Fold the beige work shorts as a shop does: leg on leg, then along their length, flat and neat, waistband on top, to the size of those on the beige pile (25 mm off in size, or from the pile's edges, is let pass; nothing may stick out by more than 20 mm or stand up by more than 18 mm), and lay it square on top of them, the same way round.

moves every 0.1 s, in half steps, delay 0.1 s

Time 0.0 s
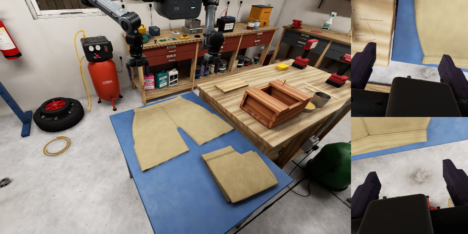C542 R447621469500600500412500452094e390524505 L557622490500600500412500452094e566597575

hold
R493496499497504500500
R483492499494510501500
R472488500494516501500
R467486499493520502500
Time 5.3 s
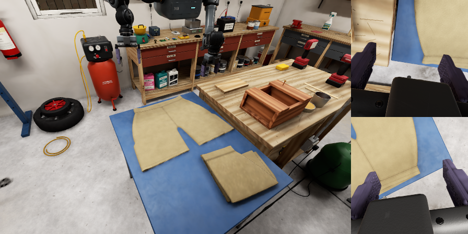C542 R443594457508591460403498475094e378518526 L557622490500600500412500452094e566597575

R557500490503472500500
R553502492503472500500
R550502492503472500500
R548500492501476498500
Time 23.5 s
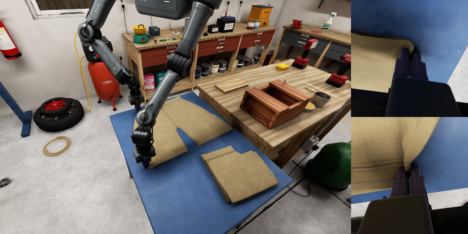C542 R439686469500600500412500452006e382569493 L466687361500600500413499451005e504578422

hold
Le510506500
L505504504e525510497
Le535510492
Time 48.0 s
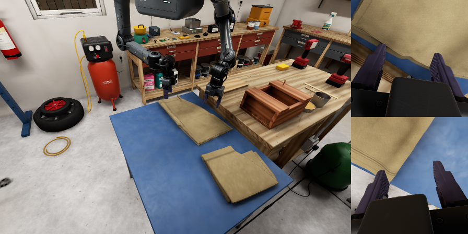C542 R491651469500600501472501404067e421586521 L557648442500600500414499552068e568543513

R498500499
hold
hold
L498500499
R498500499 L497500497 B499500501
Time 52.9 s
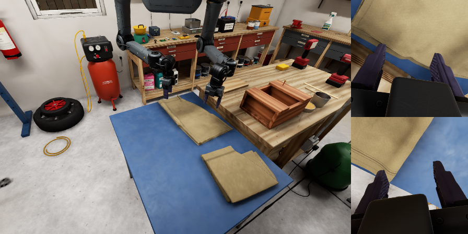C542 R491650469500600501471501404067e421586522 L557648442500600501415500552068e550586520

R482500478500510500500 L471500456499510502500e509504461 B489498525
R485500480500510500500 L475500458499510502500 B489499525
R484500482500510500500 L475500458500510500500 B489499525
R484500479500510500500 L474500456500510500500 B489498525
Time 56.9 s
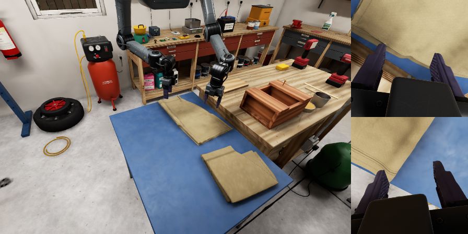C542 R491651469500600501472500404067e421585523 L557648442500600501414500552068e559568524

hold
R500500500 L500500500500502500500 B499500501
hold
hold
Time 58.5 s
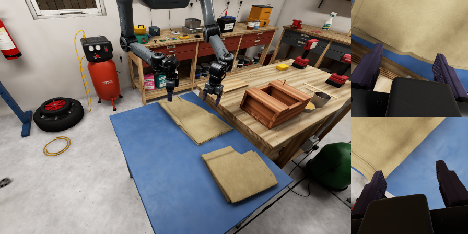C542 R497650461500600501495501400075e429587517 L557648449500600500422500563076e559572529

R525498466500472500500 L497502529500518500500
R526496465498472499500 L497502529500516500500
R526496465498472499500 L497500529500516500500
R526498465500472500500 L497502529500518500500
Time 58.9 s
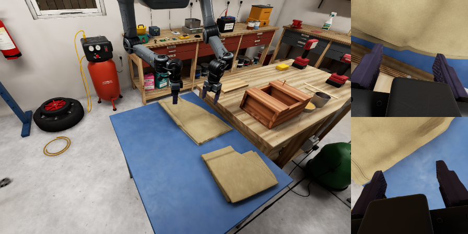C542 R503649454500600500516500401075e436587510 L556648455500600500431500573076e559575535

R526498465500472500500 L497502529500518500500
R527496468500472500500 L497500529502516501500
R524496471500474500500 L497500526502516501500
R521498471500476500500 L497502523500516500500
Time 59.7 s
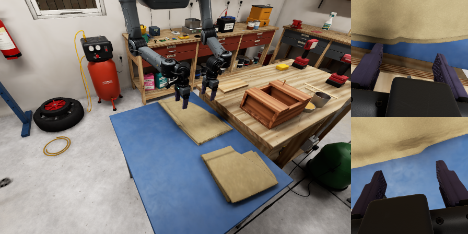C542 R512649441500600500549500413075e446585497 L555649465500600500449500586076e557580544

R503500497
L500500500
hold
hold
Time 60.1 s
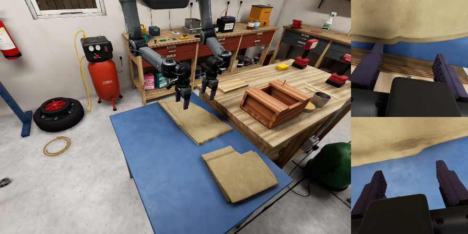C542 R512649441500600500550500414075e446585496 L555649466500600500450500586076e557580544

R501508498e503508500 L500508500e498508499
R500522500e503522500 L500524500e498524499
R500538500e502536501 L502538501e500538500
R500548500e498542499 L500548500e504542501
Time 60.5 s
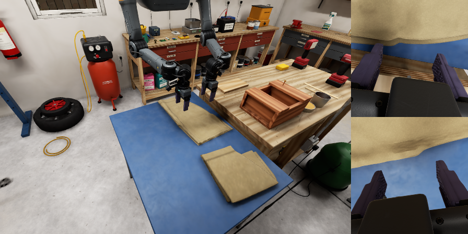C542 R513653441500600500550500413075e446589496 L555653466500600500450500586076e557584544

R499554502e497542495 L500554500e509542502
R500550500e498542496 L500550500e507540501
R500540500e502542501 L500540500e500542500
R500540500e502542501 L500540500e497542500
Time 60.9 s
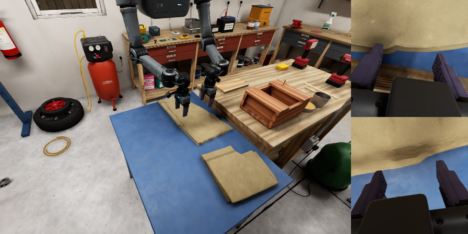C542 R512664441500600500550500413075e446598495 L555664466500600500450500586076e558594544

R500542500e502542501 L500542500e500542500
R500540500e502542501 L500542500e498542499
R502532501e505542504 L501532498e491542498
R500520500e506532508 L500518500e488534498
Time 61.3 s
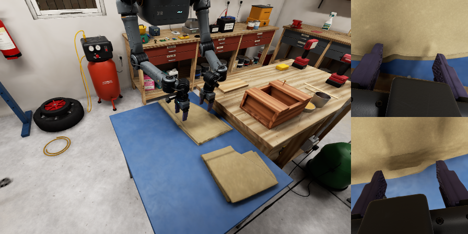C542 R513673441500600500550500414075e446608495 L555673466500600500450500586076e558603544

hold
hold
hold
hold
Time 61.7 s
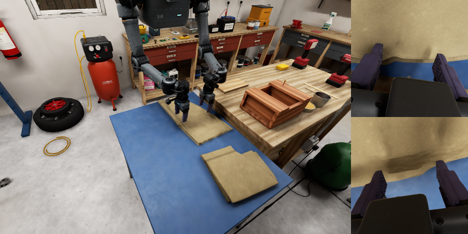C542 R513674441500600500550500413075e446610496 L555673465500600500450500586076e557605544

hold
R497506500500498500500 L500508503
R496512499 L501514506
R493518499 L501518506500498500500
R494520501 L499520504
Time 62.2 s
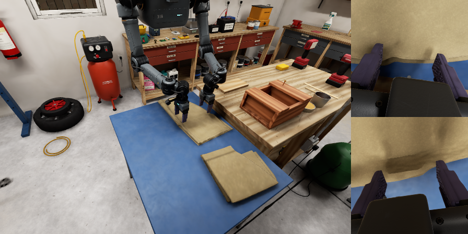C542 R512675441500600500551500414075e445610495 L555675466500600500450500586076e558605545

R497522500 L500522503
R498524499501498498500 L502524501
R498524499 L500524500
R500522500500500500500 L500522500
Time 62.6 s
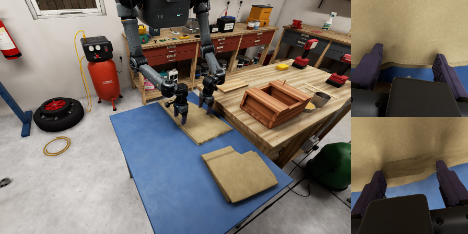C542 R511680441500600500552500414075e444609493 L555680467500600500449500586076e561604546

R502518501 L500518500
R500514500 L500514500
R498508499 L500508500
hold
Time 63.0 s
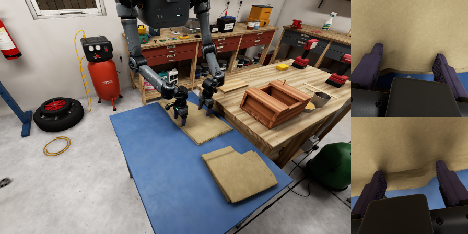C542 R511684441500600500551500414075e443609491 L555684467500600500449500586076e563604546

hold
hold
R500502500 L500502500
R500506500 L500506500
R500508500 L500508500
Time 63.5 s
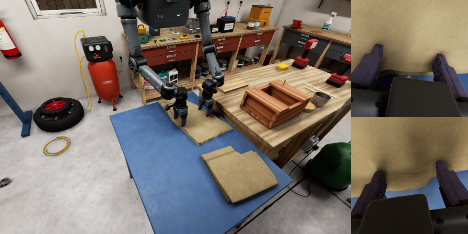C542 R511685441500600500551500414075e443609491 L555685467500600500449500586076e563604545

R500506500 L500508500
R500506500 L500508500
R500508500 L500508500
R500508500 L500508500
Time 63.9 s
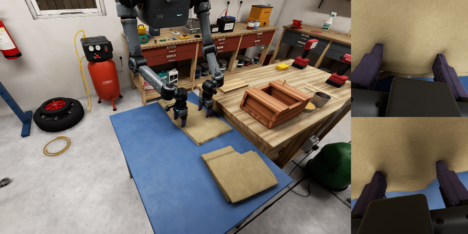C542 R511686441500600500551500414075e443609490 L555686467500600500449500586075e563604545

R500506500 L499508502
R499506502
R499506502
L499506502
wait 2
R499506502500500500493 L499506502500500500493
hold
L499504502
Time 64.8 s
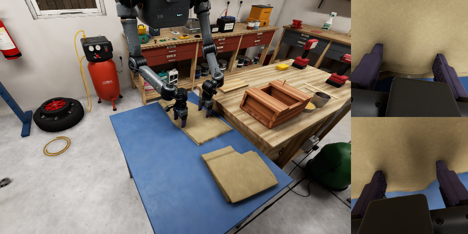C542 R511686441500600500552500414075e443609490 L555686467500600500449500586075e563604545

R499506502500500500504 L499504502500500500504
hold
L500504503
R499504502500502500495 L500504503500500500495
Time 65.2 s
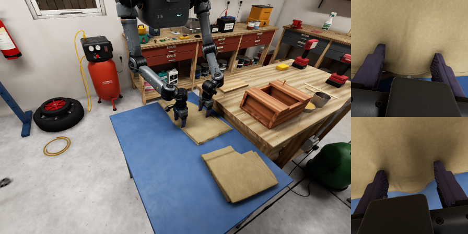C542 R511686440500600500552500414069e443609490 L555686467500600500449500586069e563604545

R497506503 L500506503
R497506503500500500494
hold
hold
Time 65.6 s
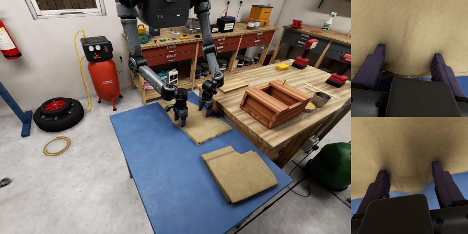C542 R511686440500600500551500414064e443609490 L555686466500600500449500586069e563604545

hold
R497508503
hold
R497506503500500500495 L500506503502500501494
hold
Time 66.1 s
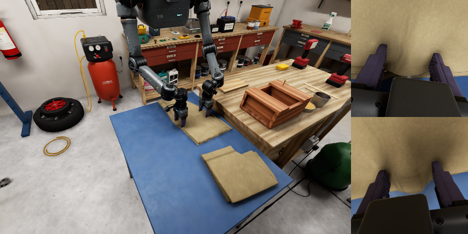C542 R511686440500600500551500414064e443609490 L555686466500600500449500586059e563604545

hold
hold
hold
hold
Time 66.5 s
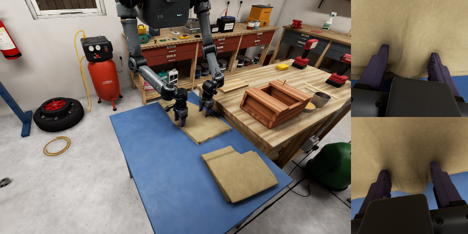C542 R511686440500600500551500414060e443609490 L555686466500600500449500586059e563603545

R497508503500500500494 L499506504500500500495
hold
R497506503
hold
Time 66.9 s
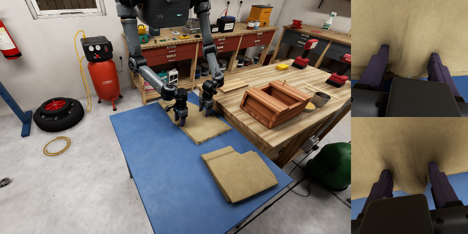C542 R511686440501600500551500414054e443609490 L555686466500600500449500586059e563604545

hold
hold
R497508503500500500494 L499508504500500500494
hold
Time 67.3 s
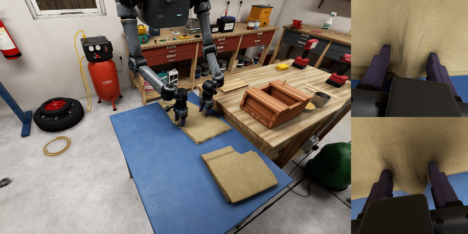C542 R511686440501600500551500414054e443609490 L555686466500600500449500586049e563604545

hold
R497506503
L499506504
hold
R497508503500500500495 L499508504501500498495
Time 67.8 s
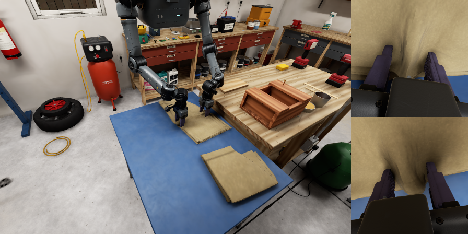C542 R511686440501600500551500414049e443609490 L555686466500600500449500586049e563604545

hold
hold
L499506504
R497506503
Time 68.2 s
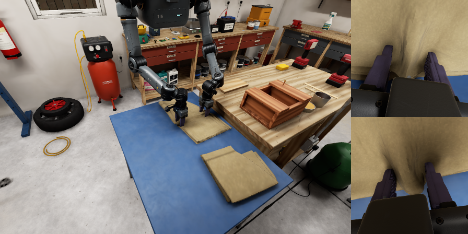C542 R511686440501600500551500414045e443609490 L555686466500600500449500586048e563604545

hold
R497508503499500502494 L499508504500500500494
hold
hold
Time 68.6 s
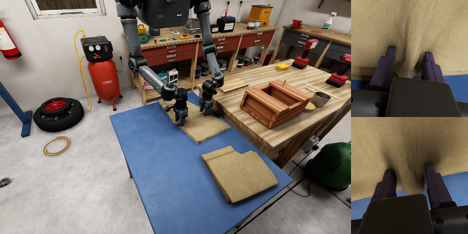C542 R511686440500600500551500414045e443609490 L555686466500600500449500586040e563604545

L499506504502498501500
R496506505
L499508504500500500500
R497508503502500501495 L499508504500500500494
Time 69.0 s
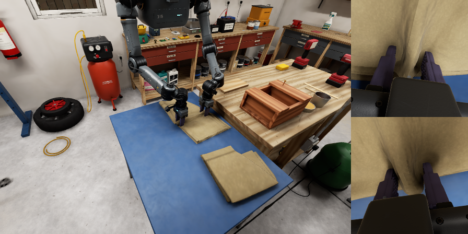C542 R511686440500600500551500414039e443609490 L555686466500600500449500586040e563604545

hold
hold
L499510504
hold
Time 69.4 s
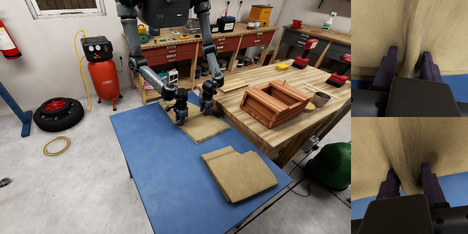C542 R511686440500600500551500414035e443608490 L555686466500600500449500586035e563604545

L499508504
R497506503500500500494 L499508504500500500494
hold
hold
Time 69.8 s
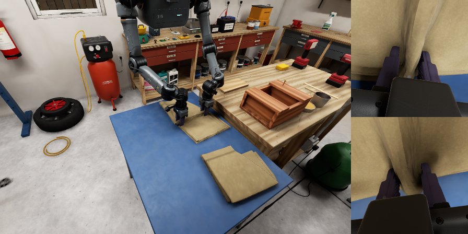C542 R511686440500600500551500414035e443609490 L555686466500600500449500586030e563604545

hold
hold
L501506506
R496508505500500500494 L501506506500500500493
L499508504
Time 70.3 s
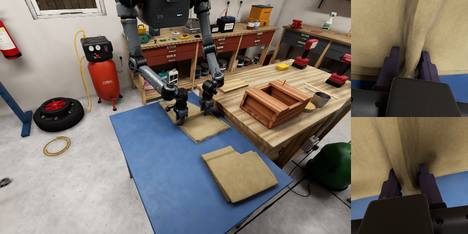C542 R512686440500600500551500414025e443609490 L555686466500600500449500586030e563604545

hold
R497506503
hold
R496508505
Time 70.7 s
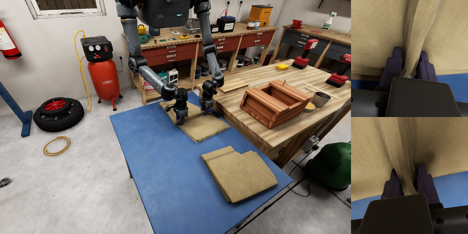C542 R512686440500600500551500414024e443609490 L555686466500600499449500586025e563604545

R496508505500500500494 L499508504503500500494
hold
L499508507500500500500
L499508507
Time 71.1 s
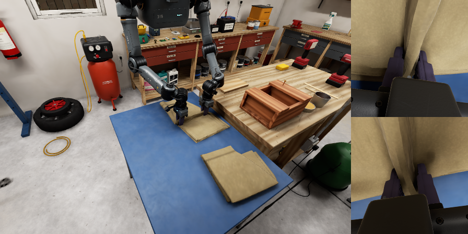C542 R511686440500600500551500414020e443609490 L555686466500600500449500586020e563604545

R497506503502500501494 L501508506500500500494
hold
R497508503
L499508507
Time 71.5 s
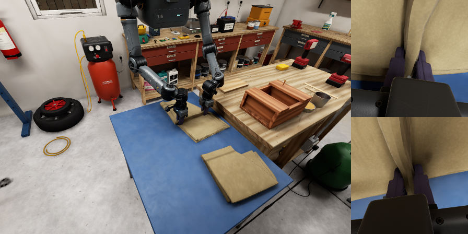C542 R511686440500600500551500414016e443609490 L555686466500600499449500586017e563604545

R496506505500500500492 L499508507501500498491
R496506505500500500492 L501508506503500500491
R496508505500500500493 L501508506502500501494
R496508505499500502493 L499508507500500500494
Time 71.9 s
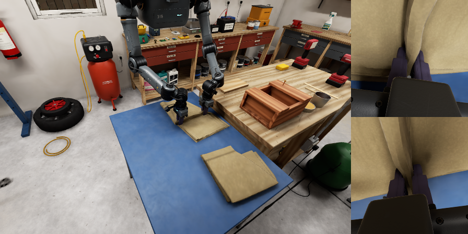C542 R512686440501600500551500414012e443609490 L555686466500600500449500586011e563603545

R496508505500500503494 L499508507500500500494
R496508505502500501500 L499508507502500501494
L499508507503500500495
L499508507501500498495
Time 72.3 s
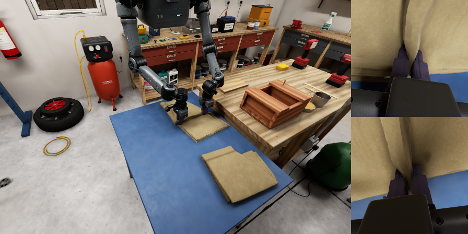C542 R512686440501600500551500414013e443609490 L555686466500600500449500586009e563604545

L499510507500498500495
L499510507502498501500
R496506505 L499508507
hold
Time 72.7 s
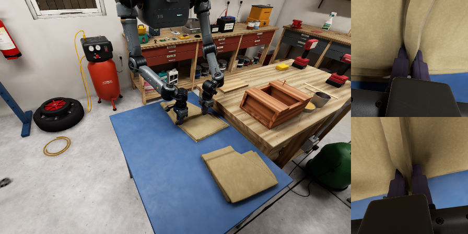C542 R512686440501600500551500414012e443609490 L555686466500600500449500586009e563604545

R496508505
hold
R496508505
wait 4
Le519490490
Le534480481
Le536476475
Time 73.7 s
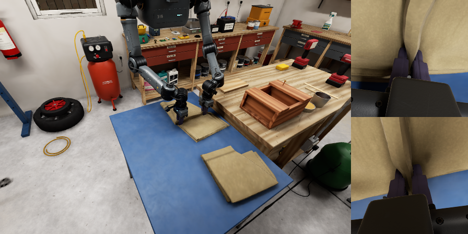C542 R512686440501600500551500414012e443609490 L555686466500600499449501586009e567602543

Le536476475
Le534474474
Le532472474
Le529470474
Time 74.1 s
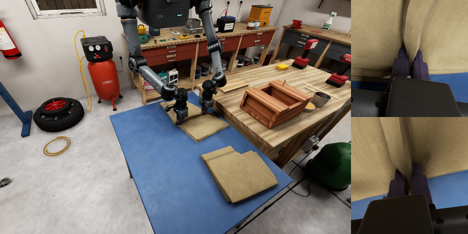C542 R512686440501600500551500414012e443609490 L555686466500600499449500586009e574596537

Le527470473
Le526470472
Le523468472
Le520468472
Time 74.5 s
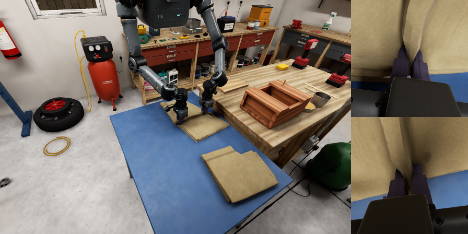C542 R512686440501600500551500414012e443609490 L555686466500600500449500586009e580589532

Le518468471
Le516466471
Le511466470
Le510466469
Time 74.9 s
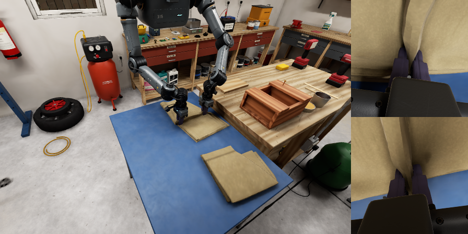C542 R512686440501600500551500414012e443608490 L555686466500600500449500586009e584581525

R496506505 Le507468472
R496500505 L501500506
R495492503 L501492506
R495484503 L501486506
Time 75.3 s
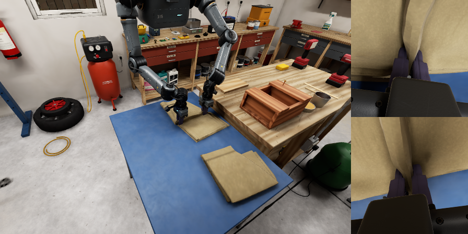C542 R511685440501600500551500414012e443609491 L555685466500600500449500586009e586577522

R497478500 L500478503
R498476499499500502495 L500474500498500499500
R500472497499500502495 L501472498
R498470499500500500495 L501470498e512482495
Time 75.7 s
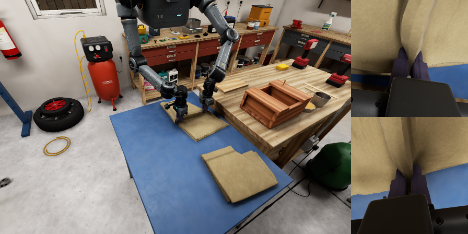C542 R511680440500600500551500414010e444609493 L555680467500600499449501586009e589575523

R498468499498500499500 L500468497
R497468497 L500468500500500497500
R497466497 L500466500e514480496
R501464498 L500464500498500499500e517476496
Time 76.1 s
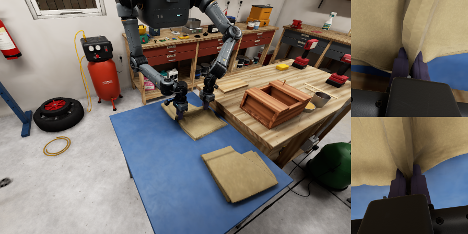C542 R510673440501600499551499414010e445610497 L555673467501600499449502586009e591571522

R501464498497500500500 L501464498
R498462499496500499500 L500464500498500499500
R497462500 L500462500497500497500
R498462499498500499500 L501460498497500497500
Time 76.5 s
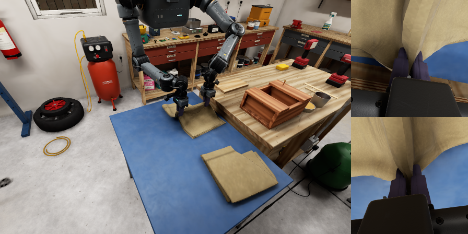C542 R510665440501600497551497414010e448610501 L555665466502600497449503586009e595567522

R501460498497502497500 L503460500497500497500
R498460499496502499500 L501462498
R498462499496500499500 L501462498497500497500e514472496
R500462497496500499500 L500462500495500496500e513462490
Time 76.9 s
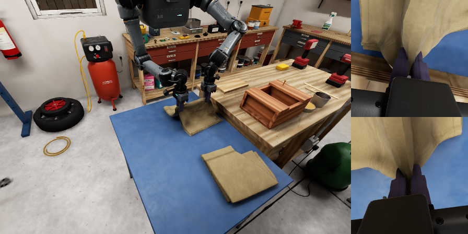C542 R510656440503600495551494414010e451610505 L555657466503600495449506586009e598562522

R501460498497500497500 L501460498e515454489
R500462500495500496500 L500462500497502497500e512456489
R500462500494500498500 L500462500495502496500e511464493
R498464499494500498500 L500464500495500496500e511464493
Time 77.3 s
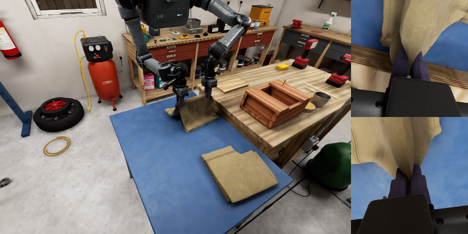C542 R510648440505600491551490414010e454609509 L555648466505599491450510586009e601553520

R498466499494500498500e502500510 L501464498495500496500e509460492
R501466498494500498500e493500505 L501466498495500496500e508464494
R498466499e489502501 L500468500497500497500e505464494
R498470499497500497500e490504502 L500470500497500497500e505462494
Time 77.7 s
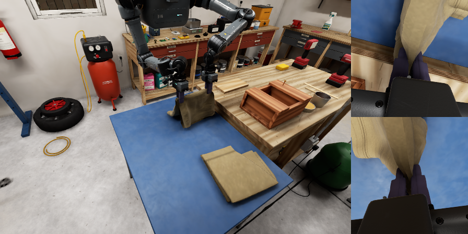C542 R510640440507599488551486415010e453610510 L555640466508599488450514585009e602545519

R501472498495502496500 L501470498495500496500e505464494
R500474500494502498500 L500474500495500496500e504470495
R500474500494500498500 L500476500497500497500e503474497
R500478500 L500478500497500497500e503474497
